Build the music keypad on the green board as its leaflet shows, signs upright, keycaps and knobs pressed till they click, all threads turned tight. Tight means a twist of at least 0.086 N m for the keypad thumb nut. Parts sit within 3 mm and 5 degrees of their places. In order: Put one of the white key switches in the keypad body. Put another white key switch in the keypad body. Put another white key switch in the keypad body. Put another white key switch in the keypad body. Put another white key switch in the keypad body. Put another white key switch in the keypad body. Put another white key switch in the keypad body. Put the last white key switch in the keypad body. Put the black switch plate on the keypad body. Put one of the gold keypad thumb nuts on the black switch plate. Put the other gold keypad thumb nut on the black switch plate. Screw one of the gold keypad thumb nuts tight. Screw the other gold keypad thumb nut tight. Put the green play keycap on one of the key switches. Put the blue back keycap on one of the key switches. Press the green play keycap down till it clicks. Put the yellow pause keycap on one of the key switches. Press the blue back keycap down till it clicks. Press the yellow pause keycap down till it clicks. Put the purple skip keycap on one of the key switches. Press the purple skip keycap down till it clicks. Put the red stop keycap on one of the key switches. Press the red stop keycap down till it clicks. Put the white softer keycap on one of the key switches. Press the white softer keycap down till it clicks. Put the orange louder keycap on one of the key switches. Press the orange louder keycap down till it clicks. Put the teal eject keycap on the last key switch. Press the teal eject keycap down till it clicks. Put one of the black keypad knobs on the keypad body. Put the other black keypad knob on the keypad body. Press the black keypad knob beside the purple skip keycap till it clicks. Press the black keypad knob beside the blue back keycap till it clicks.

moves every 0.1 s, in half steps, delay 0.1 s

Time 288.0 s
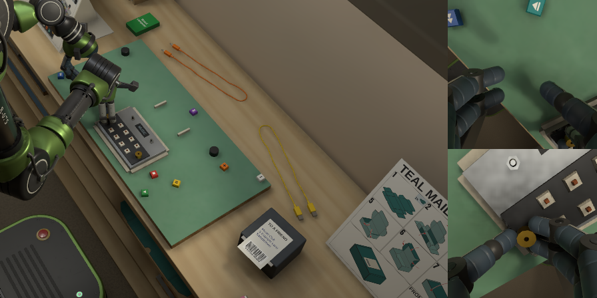C553 R450791487502600497512496401012t500486645i512516647m488514647e422718391 L430783513500600500600500494033t500526646i512475647m488476646e341717468

Ri500502500m500503500
hold
hold
hold
R499494498
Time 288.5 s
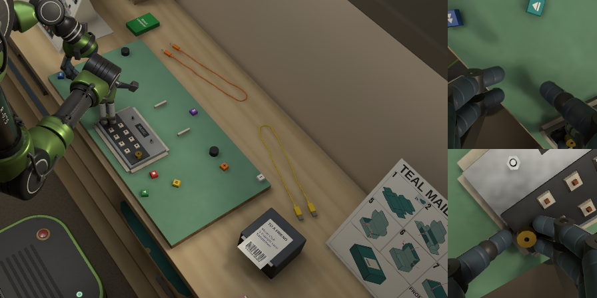C553 R449791487502600497512496401020t500481645i512518647m488518647e422718391 L430783513500600500600500494033t500526646i512475647m488476646e341717468

R499486498
R499474498
R499462498
R499464498
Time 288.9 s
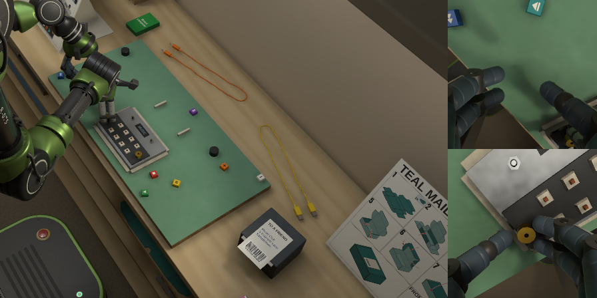C553 R450789487502600497512497401020t500481645i512518647m488518647e422718391 L430783513500600500600500494033t500526646i512475647m488476646e341717468

hold
R499490498
hold
hold
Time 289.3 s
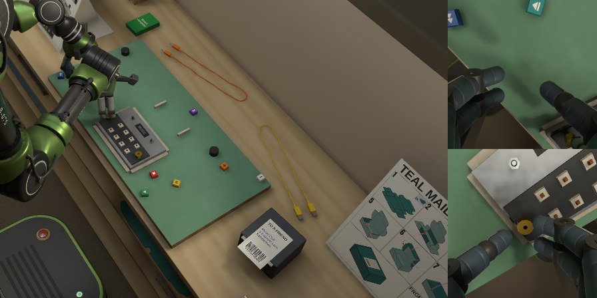C553 R450785487502600497512496401020t500481645i512518647m488518647e422718390 L430783513500600500600500494033t500526646i512475647m488476646e341717468

hold
R506498485500484500500t500493500i500506500m500507500
R519498468500464500500 L499498496
R538498441500432500500 L510500483
R554498422501404502500 L524500465
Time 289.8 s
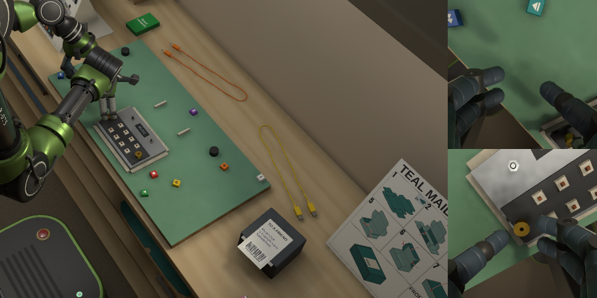C553 R451785484502600497524496403031t500476645i512523647m488523647e421718389 L430783513500600500600500494033t500526646i512475647m488476646e340717468

R565498409502386503500 L546500435
R568498407504376505500 L566500408
R568498404502374506500 L579506391
R565500406501378504500 L581512387
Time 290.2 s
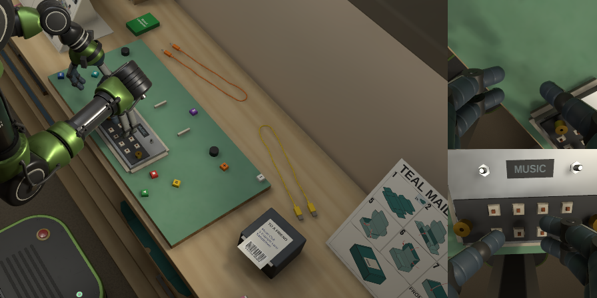C553 R461785471503600499572497431033t500475645i512524647m488525647e422718389 L437783504499600500600501494033t500526646i512475647m488476646e341717471

R554506422498400504500 L569516406
R538510441498426504500 L549520428
R521510464497458502500 L526516458
R508506481497480500500
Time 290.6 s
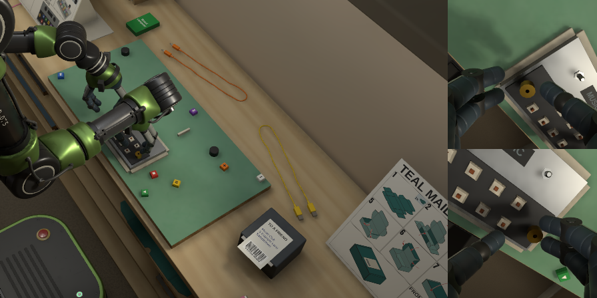C553 R471786457501600502599500485033t500475645i512524647m488525647e426718394 L449786488499600500600501494033t500526646i512475647m488476646e347718477

hold
L497498500502498499500
L497498500
hold
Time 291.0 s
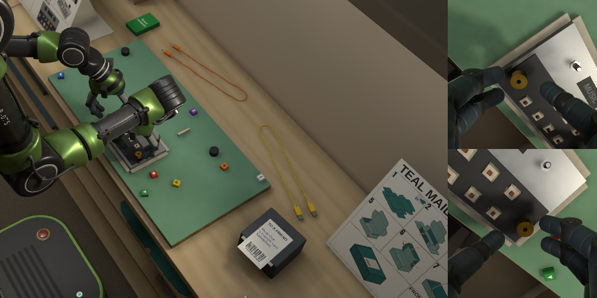C553 R472787455500600501600500494033t500475645i512524647m488525647e427718395 L451787486500600500600500494033t500526646i512475647m488476646e348718477

hold
hold
R498506501t500505500i500495500m500494500 L499508498t500495500i500505500m500505500
R500516503498500501500 L497516500
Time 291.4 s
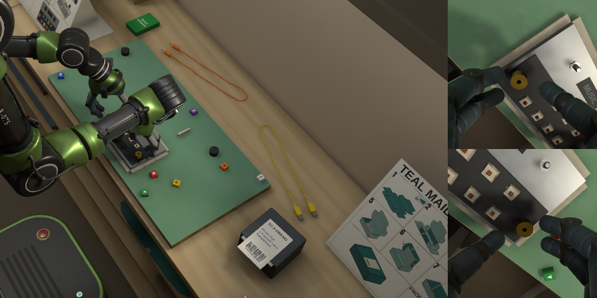C553 R472787455501600500600500494031t500475645i512523647m488524647e427718395 L451787486500600501600500495031t500525646i512476647m488477646e348718477

R500520503t500505500i500495500m500494500 L497522500t500495500i500506500m500505500
R498520501t500505500i500495500m500494500 L498520501t500495500i500506500m500505500
Rt500505500i500495500m500494500 L500514500t500495500i500506500m500505500
Rt500505500i500495500m500494500 Lt500495500i500506500m500505500
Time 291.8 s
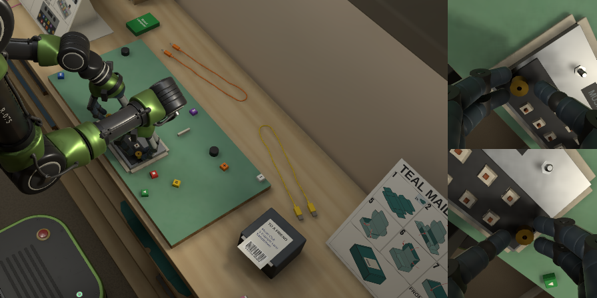C553 R472790456500600499600500494017t500482645i512517647m488516647e428718396 L451791486500600501600500495018t500518646i512483647m488483647e349718477

R499502498t500505500i500495500m500494499 Lt500495500i500506500m500505500
Rt500505500i500495500m500499499 Lt500495500i500506500m500505500
Rt500502500i500495500 Lt500495500i500503500m500500499
Ri500499500m500498500 Lt500499499i500502499m500501499
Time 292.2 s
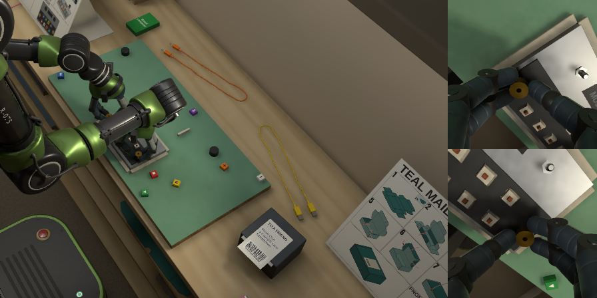C553 R472791456500600500600500494011t500486646i512512647m488515647e429718396 L450791486500600501600500495009t500513646i512488648m488486647e349718477

Rt500504498i500497498m500495498 Lt500496498i500504498m500504499
Rt500507497i500496498m500492498 Lt500494497i500507497m500507498
Rm500493498 Li500506498
Lm500505498
R499498498502518499500i500496498 L499498498500520500500t500494498i500506498
R500498500502552499500t500507497i500495498 L499498498498554501500m500506498
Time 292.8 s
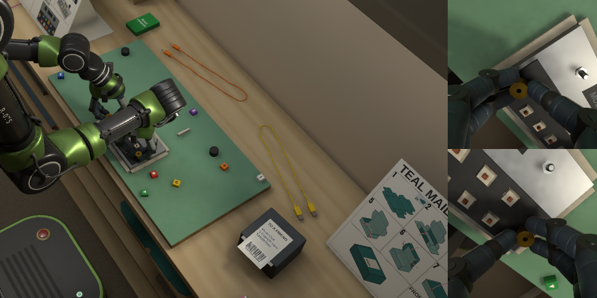C553 R472791456500600500600500491009t500487645i512512646m488513647e428718396 L450791486500600501600500492007t500512645i512488647m488487646e349718477

R498498501500584500500m500493497 L498498497498586501500t500493497
R498498501500606500500 L498498497499608498500
R498498501500620500500t500506498i500497499m500494498 L498498497499620498500i500506497
R501498502502626499500 L498498497499626498500t500491496i500507497m500506498
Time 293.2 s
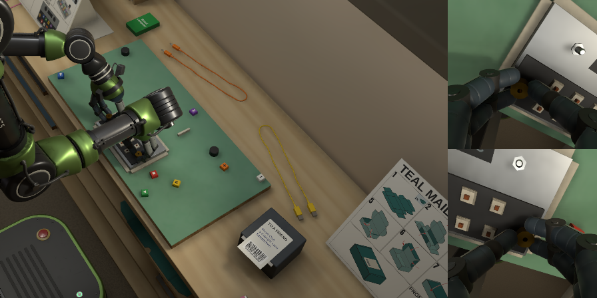C553 R472791456500600499580499440008t500487645i512511646m488513647e422718390 L450791485499600501580501440007t500513645i512489647m488488646e353718477

R501498502502618499500 L498498497497620500500t500490496
R498498501503582500500t500508497i500496498m500493497 L498498497497584500500
R498498501i500495498m500492497
R498498501502514499500
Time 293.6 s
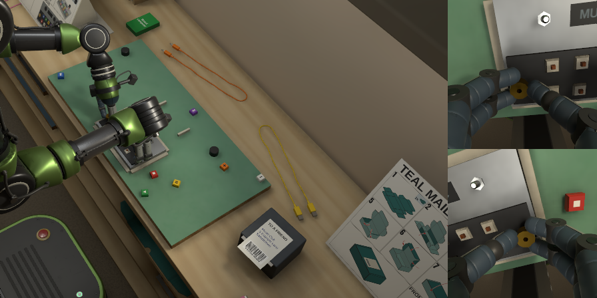C553 R472791456499600499540500408007t500488645i512511646m488513647e416718385 L450791485500600500540500408006t500512645i512489646m488488646e361718479

Rt500506497
R497498500t500507497
Ri500494498 Lt500492497
Rt500504499i500497499m500496499 Lt500496499i500503499m500503499
Rt500499500i500501500m500501500 Lt500501500i500499500m500499500
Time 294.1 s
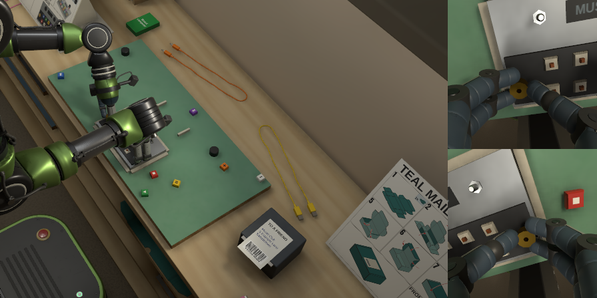C553 R472791456500600500537500407010t500487645i512513646m488515647e415718384 L450791485500600500537500407009t500513645i512488647m488486647e362718479

Rt500498500i500502500m500502500 Lt500502500i500498500m500498500
Rt500497500i500503500m500503500 L497498500t500503500i500497500m500497500
Rt500496500i500504500m500503500 Lt500503500i500497500m500496500
Rt500491500i500509500m500508499 Lt500508500i500491500m500491500
Rt500484500i500518500m500516499 Lt500516500i500483500m500484500
Rt500485501i500515500 Lt500515500
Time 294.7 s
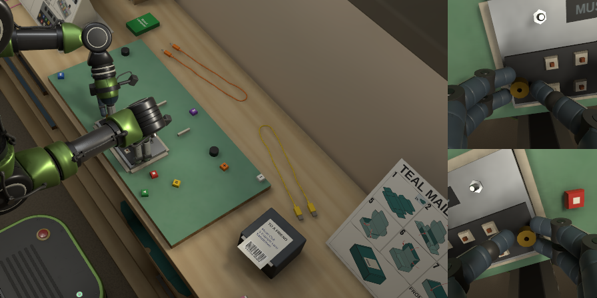C553 R472791456500600500537500407023t500480645i512519646m488520647e415718384 L450791485500600500537500407021t500519645i512482647m488480647e362718479

Rm500509500
Lt500505500
Rt500494500i500501500 Lt500505501i500498500
Rt500493500 Lt500505501
